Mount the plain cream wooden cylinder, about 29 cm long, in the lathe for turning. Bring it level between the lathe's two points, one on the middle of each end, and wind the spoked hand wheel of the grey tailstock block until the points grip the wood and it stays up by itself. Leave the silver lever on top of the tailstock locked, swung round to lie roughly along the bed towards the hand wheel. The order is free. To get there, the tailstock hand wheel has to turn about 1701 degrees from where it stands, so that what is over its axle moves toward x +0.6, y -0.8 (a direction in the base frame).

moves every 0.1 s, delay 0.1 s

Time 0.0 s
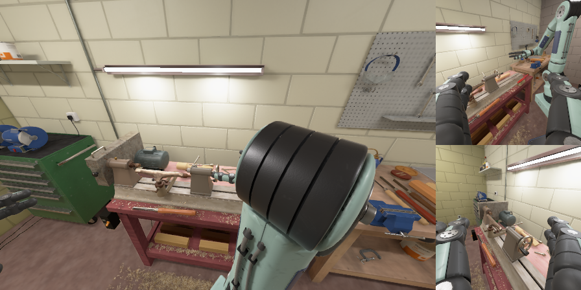C529 R511590370425507566566501575152t500408677i515590678m485590678e517525277 L387574293581507559559501419152t500592677i515409678m485409678e394537198

hold
R502502502500500499500t500504500i500497500m500497500
R505505505500499498500t500507500i500493500m500493500
R510510511500498496500t500510500i500490500m500490500
R515515517499497494500t500510500i500489500m500489500
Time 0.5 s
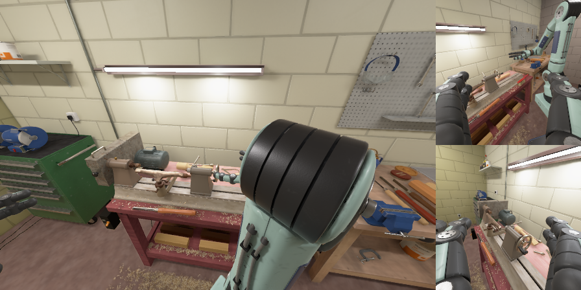C529 R514593373424510564564498576142t500417677i515581679m485581679e520525281 L387574293581507559559501419152t500592677i515409678m485409678e394537198

R520520523499495491500t500509500i500489500m500489500
R525525528499494489500t500508500i500489500m500489500
R528529531499494488500t500506499i500490499m500490499
R529530533499495488500t500506499i500490499m500490499
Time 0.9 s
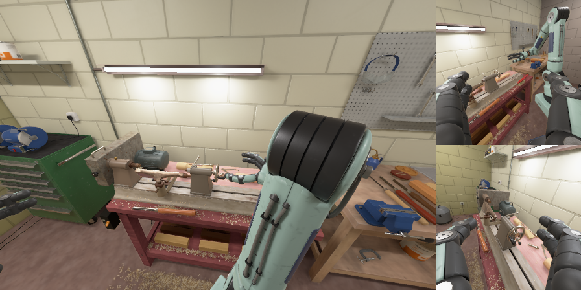C529 R524604384421523557556490582119t500427677i515568678m485568678e533527295 L387574293581507559559501419152t500592677i515409678m485409678e394537198

R529530533499495487500t500506500i500489500m500489500
R529530533499494486500t500507500i500489500m500489500
R529530533499494487500t500508500i500488500m500488500
R529530534499495488500t500509500i500495500m500495500
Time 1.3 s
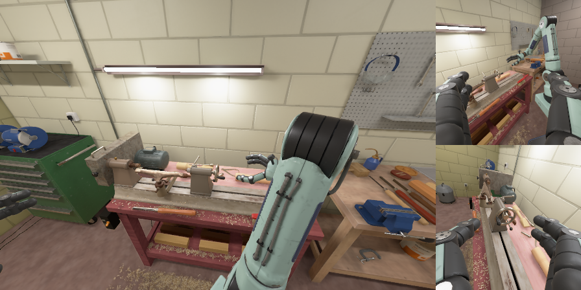C529 R536617398421538549545481587098t500435677i515555678m485555678e545533311 L387574293581507559559501419152t500592677i515409678m485409678e394537198

R527530535499496488500t500509500i500495500m500495500
R525531535499496489500t500509500i500496500m500496500
R524532535499496490500t500509500
R523532536500497491500t500501500i500496500m500496500e521525530
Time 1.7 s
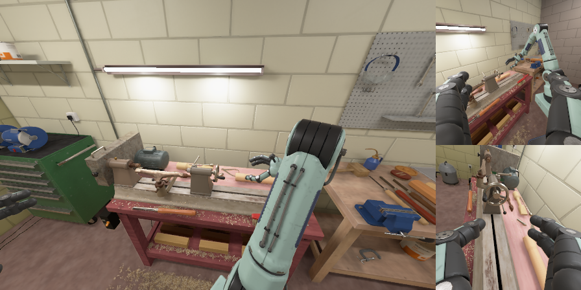C529 R547631413425550542535477591083t500445677i515551678m485551678e554542326 L387574293581507559559501419152t500592677i515409678m485409678e394537198

R522532537500497492500t500508500i500491500m500491500
R522532536500498492500t500501500i500499500m500499500
R521532537500498492500t500504500i500498500m500498500
R520532537500497492500t500499500i500504500m500504500
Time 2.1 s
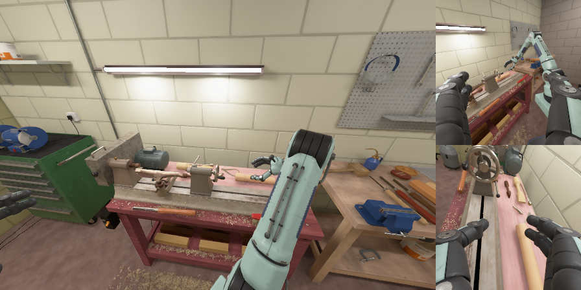C529 R555643427428558539529474592077t500448677i515547678m485547678e562555339 L387574293581507559559502419152t500592677i515409678m485409678e394537198

R521533537500497492500
R521533536500498492500
R521532536500498492500
R521531536500497492500
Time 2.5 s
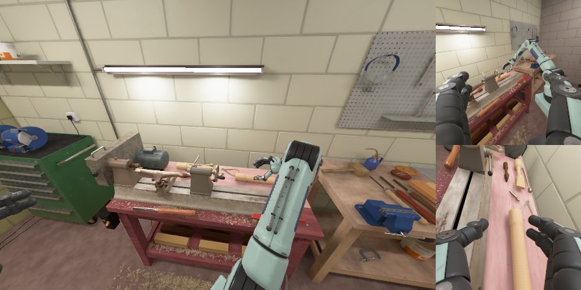C529 R564657442433565534521472594080t500448677i515550678m485550678e567572352 L387574293581507559559502419152t500592677i515409678m485409678e394537198

R518528533500497493500
R515524527500498494500
R512517520500499495500
R508510513
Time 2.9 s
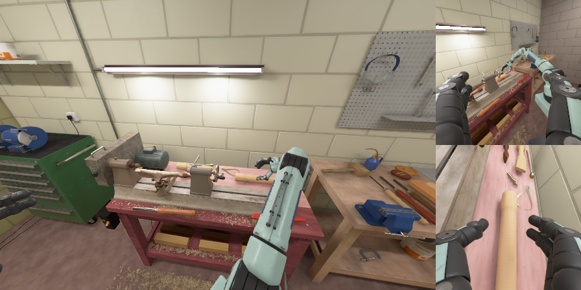C529 R571668453437571530514472595080t500448677i515550678m485550678e569589361 L387574293581507559559501419152t500592677i515409678m485409678e394537198

R504505507501500498500
R501502503
hold
R500499500500501500500
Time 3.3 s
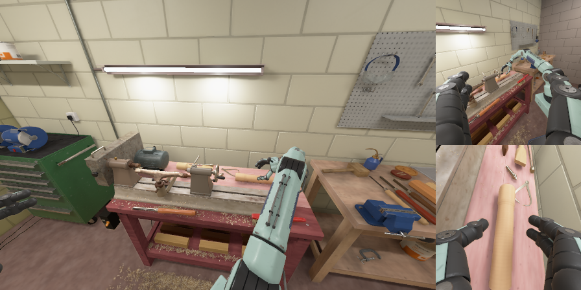C529 R572670455438572531513471595080t500448677i515550678m485550678e569592363 L387574293581507559559501419152t500592677i515409678m485409678e394537198

hold
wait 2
R499500500i500499500m500499500
R499504501t500504500i500496500m500496500
R499509502t500505500i500495500m500495500
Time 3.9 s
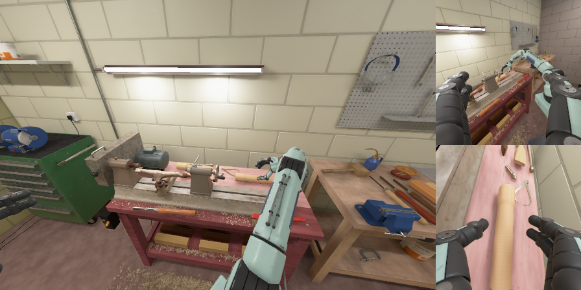C529 R572670455438572531514471595080t500448677i515550678m485550678e569592363 L387574293581507559559501419152t500592677i515409678m485409678e394537198

R498517503t500505500i500495500m500495500
R496524504t500505500i500496500m500496500
R492530506t500505500i500496500m500496500
R489531508t500501500i500499500m500499500
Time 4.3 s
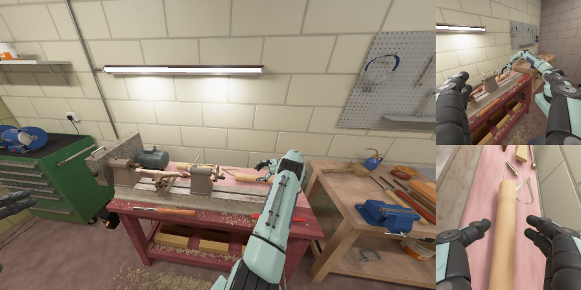C529 R570679457438572531514471595067t500454677i515544678m485544678e569598365 L387574293581507559559501419152t500592677i515409678m485409678e394537198

R487526508t500503500i500498500m500498500
R488519507t500499500i500501500m500501500
R490512505i500501500m500501500
R492508503t500499500i500501500m500501500
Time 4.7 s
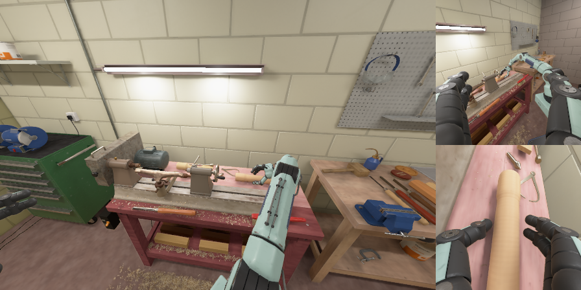C529 R565688460438572531514471595066t500455677i515544678m485544678e568603367 L387574293581507559559501419152t500592677i515409678m485409678e394537198

R496503502
R499501501
hold
hold
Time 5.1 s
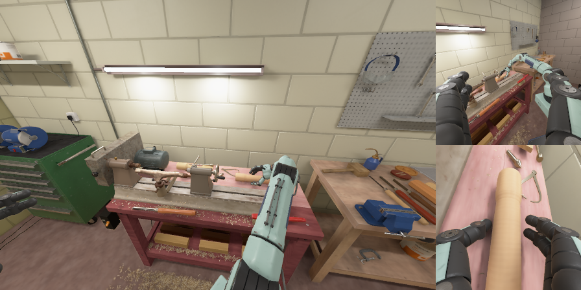C529 R564689461438572531514471595066t500455677i515544678m485544678e567604368 L387574293581507559559501419152t500592677i515409678m485409678e394537198

Rt500504500i500497500m500497500
Rt500505500i500495500m500495500
Rt500505500
Rt500505500i500495500m500495500
Rt500505500i500495500m500495500
Rt500505500i500495500m500495500
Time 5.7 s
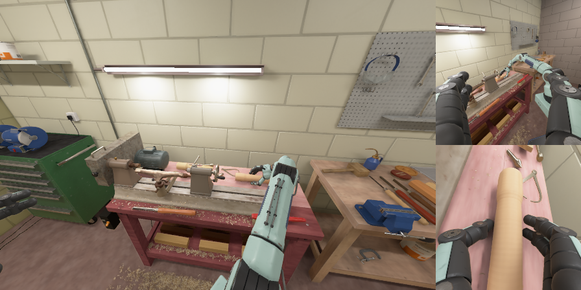C529 R564689461438572531514471595056t500461677i515539678m485539678e567604368 L387574293581507559559501419152t500592677i515409678m485409678e394537198

Rt500501500i500501500m500495500
Ri500501500m500495500
Rt500505499i500496499m500497499
Rt500514497i500489498m500491498
Rt500523493i500483496m500486496
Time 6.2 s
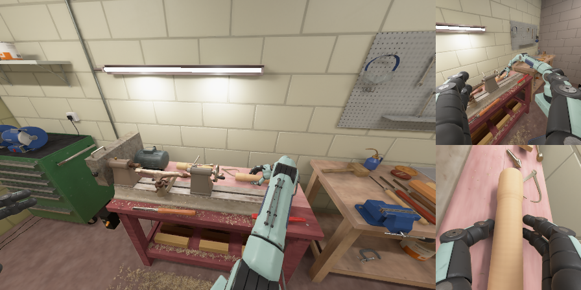C529 R564689461438572531514471595050t500463677i515537678m485535678e567604368 L387574293581507559559501419152t500592677i515409678m485409678e394537198

Rt500523493i500483496m500484496
Rt500523493i500482496m500483496
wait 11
R500498499
hold
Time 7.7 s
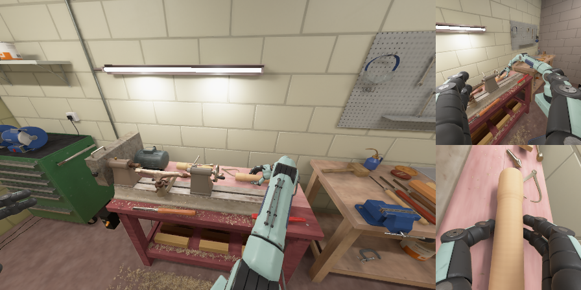C529 R564690461438572531514471595048t500465676i515536678m485534678e567604368 L387574293581507559559501419152t500592677i515409678m485409678e394537198

hold
hold
R500493498 Lt500496500i500504500m500504500
R500487497 Lt500493500i500507500m500507500
R499477494 Lt500490500i500510500m500510500
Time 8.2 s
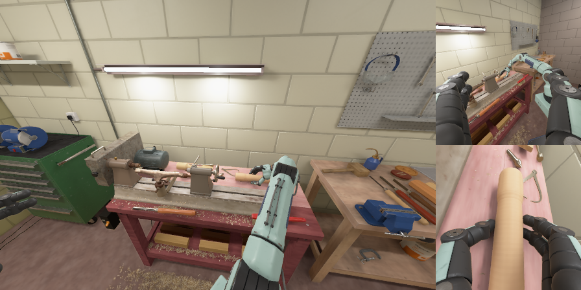C529 R564687460438572531514471595048t500464676i515536678m485534678e567601367 L387574293581507559559501419152t500588677i515413678m485413678e394537198

R498468490 Lt500490500i500510500m500510500
R496457487502500500500 Lt500490500i500510500m500510500
R494452483503499500500 Lt500492500i500511500m500511500
R491450479505499501500 Lt500494500i500511500m500511500
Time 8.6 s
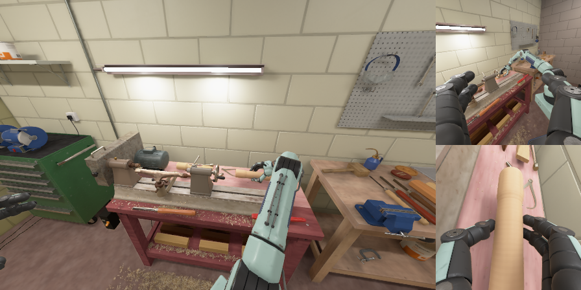C529 R562672455438571533514468594048t500464676i515536678m485534678e566585361 L387574293581507558559501419127t500576677i515426678m485426678e394537198

R489451476507498501500 L500500500t500495500i500511500m500511500
R487451475509498501500 L502503502500499499500t500494500i500511500m500511500
R486451475509498501500 L505507506499498497500t500493500i500511500m500511500
R486452475509498501500 L509513511499496495500t500492500i500511500m500511500
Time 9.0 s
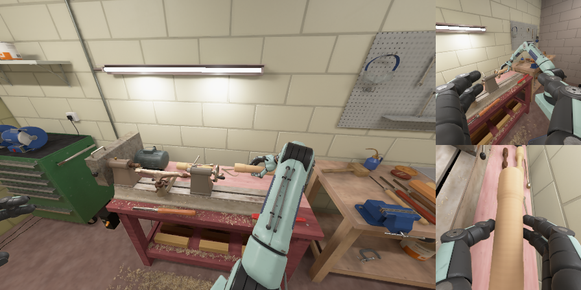C529 R558654447437567540513458590048t500464676i515536678m485534678e563564348 L388575294580506559559501419110t500570677i515438678m485438678e394537199

R486453475509498502500 L512519517499494492500t500492500i500504500m500504500
R483454476508498502500 L517526522498492490500t500491500i500505500m500505500
R479455477507498502500 L521531527498491488500t500491500i500504500m500504500
R473458478505498502500 L522533529498490487500t500491500
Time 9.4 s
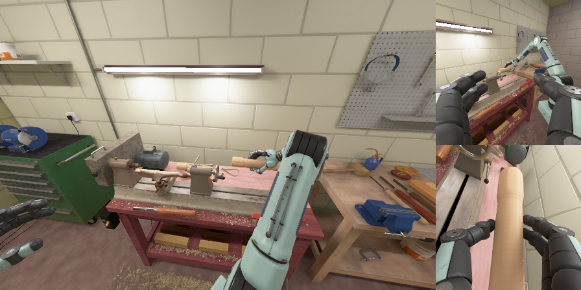C529 R549632436435559547512447584048t500464676i515536678m485534678e557549334 L395585304574496567566490426090t500559677i515446678m485446678e393538203

R467462479503498502500 L523534530497489486500t500498500i500504500m500504500
R462465482502498502500 L524535531497489486500t500503500i500501500m500501500
R460467483501498502500 L525535531497489486500t500501500
R459468483500498502500 L524535532497489487500
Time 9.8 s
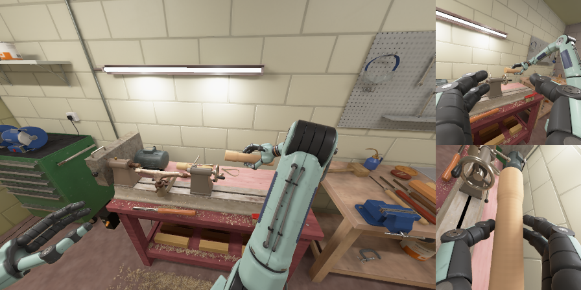C529 R537619428433556548512444582048t500464676i515536678m485534678e548538322 L403598315563486576572475436086t500557677i515449678m485449678e389541214

R459468483500498502500 L524535531497489487500t500491499i500506499m500506499
R457469484500498502500 L525535531497489486500t500500499i500499500m500499500e493519547
R456472486500499503500 L525535531497489486500t500498500i500499500m500499500e495522551
R453479491500500504500 L525534532497489486500
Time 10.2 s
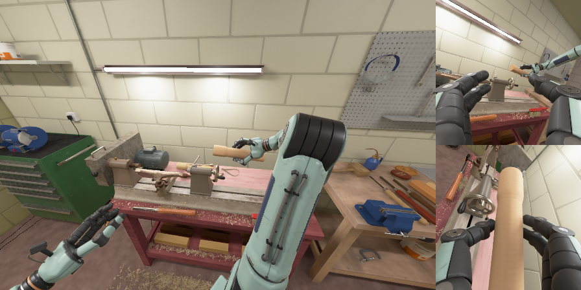C529 R519607422430554547512444582048t500464676i515536678m485534678e541532311 L413612329547478585574457448080t500553676i515451678m485451678e386549233

R449485495500501505500 L524534532498489486500t500499500
R446491499500501505500 L525534532498489486500
R446494502501501506500 L525534532497489486500
R447496503501502506500 L525533532497489486500
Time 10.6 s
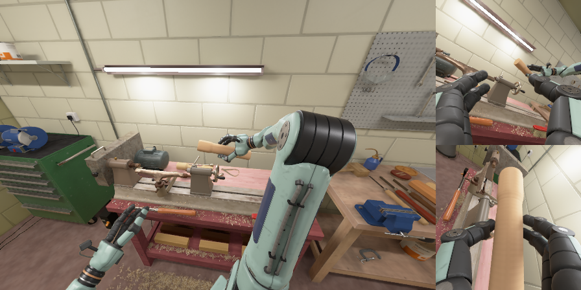C529 R494601420427548549518445581048t500464676i515536678m485534678e539530306 L424628344527473593570439462082t500553677i515449678m485449678e385564255

R447496502500502506500 L525533532498489486500
R446496502500502506500 L524533532498489486500
R446497503501502506500 L524533533497489486500
R447497503501503506500 L523529537497490487500
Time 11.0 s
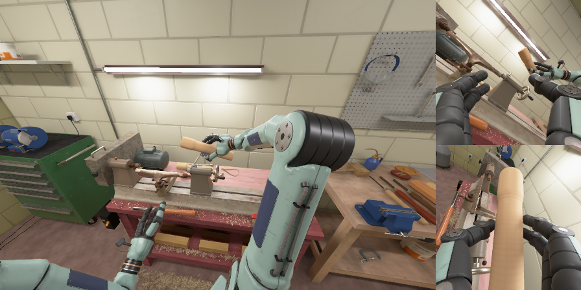C529 R471600422424541551525447581048t500464676i515536678m485534678e538530309 L434642358507473596561425475082t500553676i515449678m485449678e392582275

R447497503501503506500 L519525541498491488500
R446498503501502505500 L512516545498493491500
R446500505501501504500 L505508549499495494500
R446502506 L499499550499497496500
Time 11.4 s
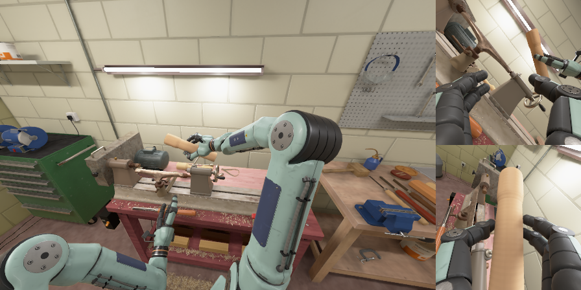C529 R448600423423535554532448579048t500464676i515536678m485534678e538533317 L439650376494475597553417482082t500553676i515449678m485449678e400594285

R447504507 L495495548
R451506507500500501500 L494493539
R455506507e492516533 L494493530
R459508506e488515530 L497494521
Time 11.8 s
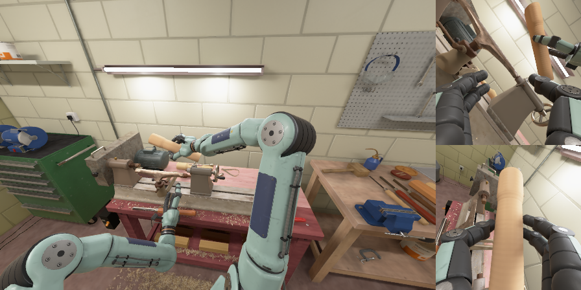C529 R430602426423535554532449580048t500464676i515536678m485534678e535539330 L438649392492476597551416483082t500553676i515449678m485449678e402597287

R464512505e482512525 L497495514
R466515505e477510522 L498497509
R470519505e476510520 L498498506
R476522504e477510517
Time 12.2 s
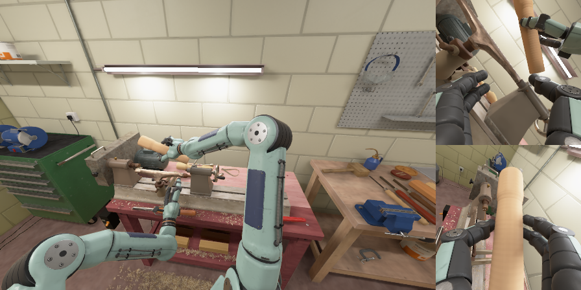C529 R414608428423534553532449580048t500464676i515536678m485534678e526543340 L437648398492476597552416483082t500553676i515449678m485449678e402598287

R485520503e483508512
R491513501e489505508
R497506501e494502504
R500502500e498501501 L500499499
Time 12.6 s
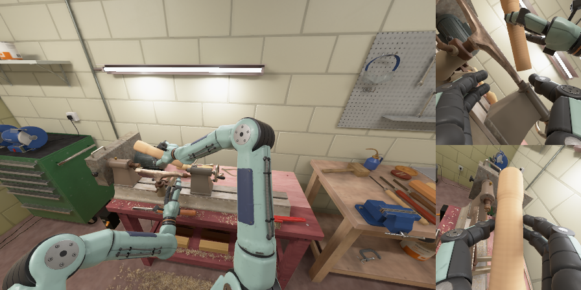C529 R408615429423534554533449580048t500464676i515536678m485534678e521546344 L437648398492476597552416483082t500553676i515449678m485449678e402598287

hold
R500498499
hold
hold
R500502499
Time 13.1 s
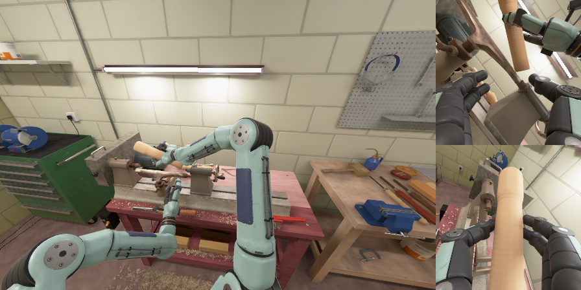C529 R408616429423534554533449579048t500464676i515536678m485534678e521546344 L437648398492476597551416483082t500553676i515449678m485449678e402598287

R500506499500501499500 L500499500
R499512499t500522494m500482495 L500499504
R499516498500501499500 L499497510
R499519498500501499500 L499496517
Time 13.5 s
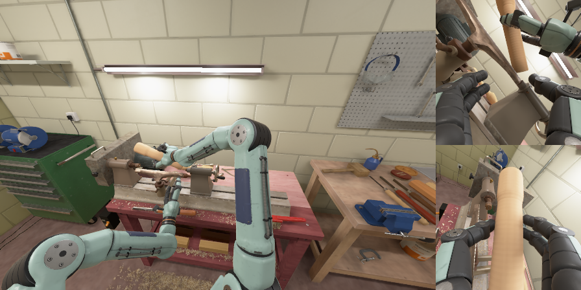C529 R408619429424535554533448579048t500464676i515536678m485534678e519547345 L437647399492476597551416483082t500553676i515449678m485449678e402599287

R499518498500501499500 L499494523
R500514499 L498494526
R500510499 L498493527
R500504499 L498492527
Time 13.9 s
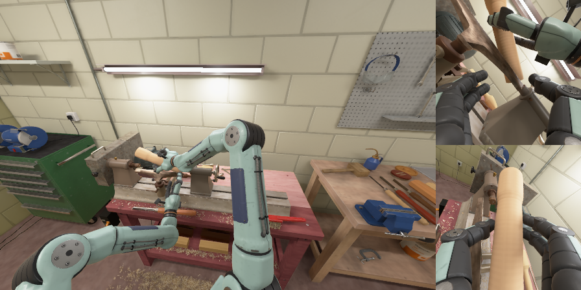C529 R407627429425535555533448579048t500464677i515536678m485534678e516548347 L436645411492476597551416483082t500553676i515449678m485449678e404602289

R500500499500500499500 L499492526
L499493522
L500493518
L500495513
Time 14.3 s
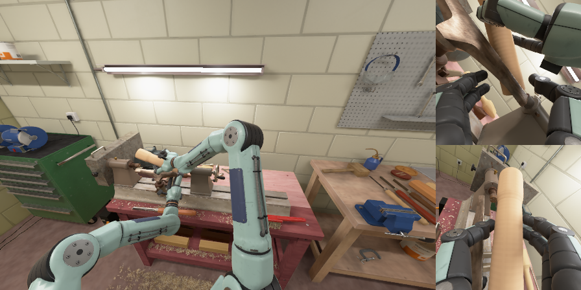C529 R407628429425536555533448579048t500464677i515536678m485534678e515548347 L435642421492476597551416483082t500553676i515449678m485449678e407605291

L500496510
hold
hold
R500499499 L499499499500500499500
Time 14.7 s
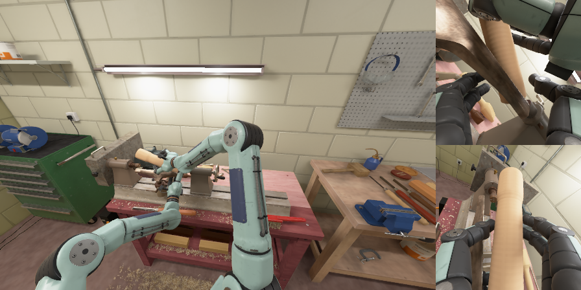C529 R407628429425536555533448579048t500464677i515536678m485534678e515548347 L435641423492476597552416483082t500553676i515449678m485449678e408605292

L499499500
hold
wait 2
L501499499
hold
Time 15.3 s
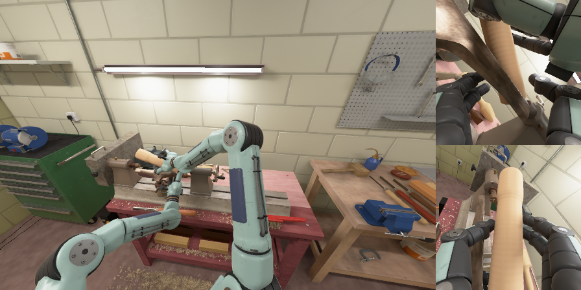C529 R407628429425536555533448579048t500464677i515536678m485534678e515548347 L435641423492476597551416483082t500553676i515449678m485449678e408606292

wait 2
Lt500496500i500503500m500503500
Lt500495500i500505500m500505500
Lt500495500
Lt500495500i500505500m500505500
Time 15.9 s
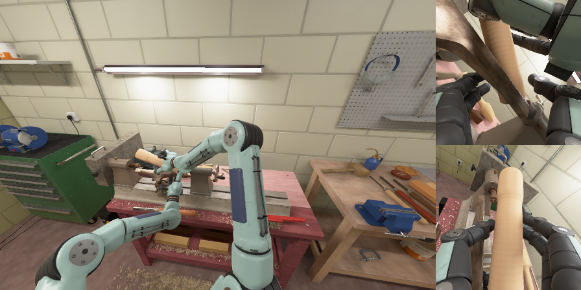C529 R407628429425536555533448579048t500464677i515536678m485534678e515548347 L435641423492476597551416483075t500550677i515452678m485452678e408605292

Lt500495500i500505500m500505500
Lt500495500i500505500m500505500
Lt500495500i500505500m500505500
Lt500495500i500505500m500505500
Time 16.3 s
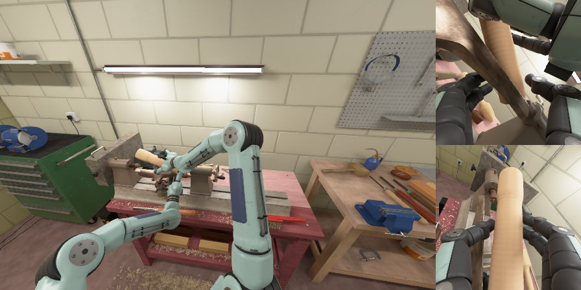C529 R407628429425536555533448579048t500464677i515536678m485534678e515548347 L435641423492476597551416483064t500543677i515458678m485458678e408605292

Lt500495500i500505500m500505500
Lt500495500i500505500m500505500
Lt500495500i500505500m500505500
Lt500501500i500501500m500505500
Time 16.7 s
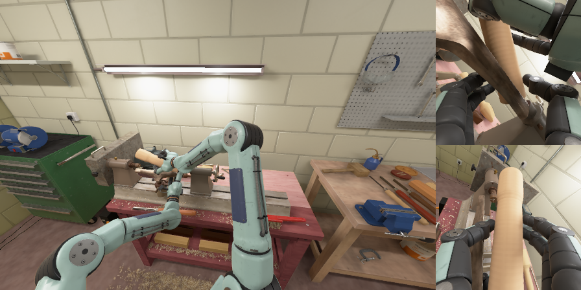C529 R407628429425536555533448579048t500464677i515536678m485534678e515548347 L435641423492476597551415483055t500539677i515461678m485463678e408605292

Lt500501500m500505500
Lm500505500
Lm500505500
Lm500506500
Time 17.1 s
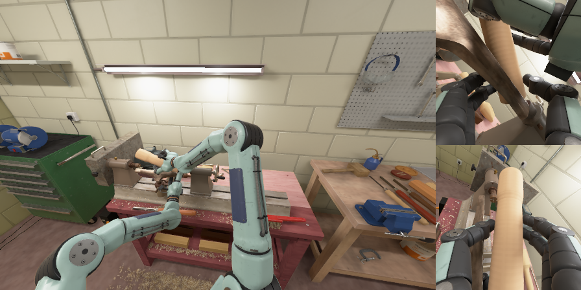C529 R407628429425536555533448579048t500464677i515536678m485534678e515548347 L435641423492476597551415483053t500541677i515461678m485469679e408605292

Lt500492498i500507498m500505498
Lt500483496i500513497m500511497
Lt500476493i500517496m500515495
Lm500516495
Lt500478494i500518496m500517495
hold
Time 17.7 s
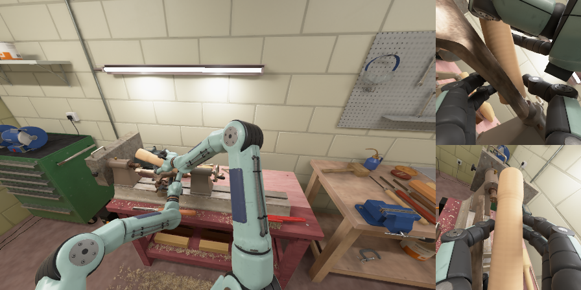C529 R407628429425536555533448579049t500463677i515536678m485534678e515548347 L435641423492476597551415483049t500538676i515463678m485469678e408605292

hold
Rt500511497i500491498m500491498
Rt500499500i500499500m500499500
Ri500501500m500501500
hold
Rt500501500i500502500m500502500
Rt500500499i500502500
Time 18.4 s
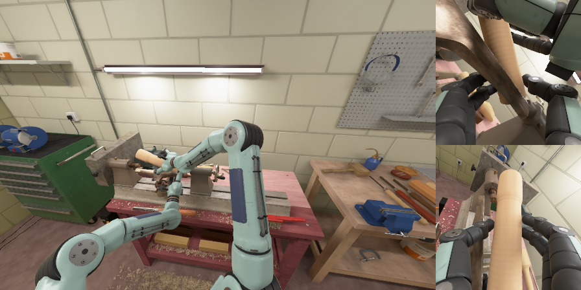C529 R407628429425536555533448579053t500461677i515537678m485536678e515548347 L436641423492476597550415483049t500538676i515463678m485469678e408606292

Rt500496500i500505500m500505500
Rt500492500i500508500m500510500
Rt500490500i500509500m500511500
Rt500493500i500506500m500507500
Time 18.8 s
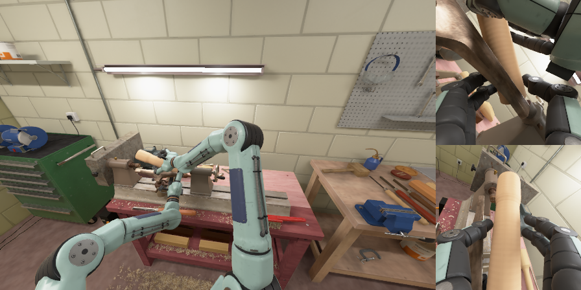C529 R407627429425536555533448579070t500452677i515545678m485545678e515548347 L435641423492477597550415484049t500538676i515462678m485469678e408606292

Rt500498500
hold
hold
hold
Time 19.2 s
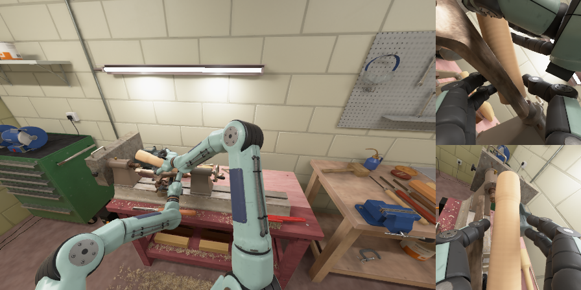C529 R407628429425536555533448579072t500452677i515546678m485546678e515548347 L435641423492477597549415484049t500538676i515462678m485469678e408606292

hold
R502497498t500499500i500502500m500502500
R505492496t500495500i500505500m500506500
R509485493t500492500i500508500m500508500 L500498499500500501500
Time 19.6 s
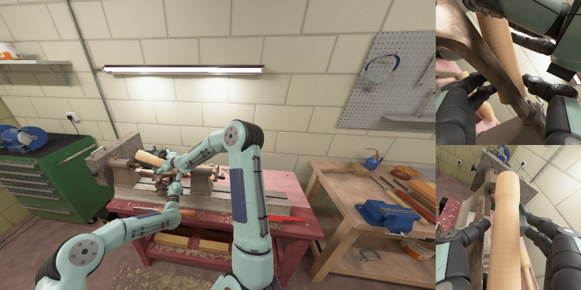C529 R409626427425536555533448579077t500449677i515549678m485549678e516547346 L435641423492477597549415484049t500538676i515462678m485469678e408606291

R512480491 L501498499500500500500
R514479492498499500500 L501498500500500499500
R515481493496497500500 L501499500500500498500
R516482495495497500500 L501499500500500498500
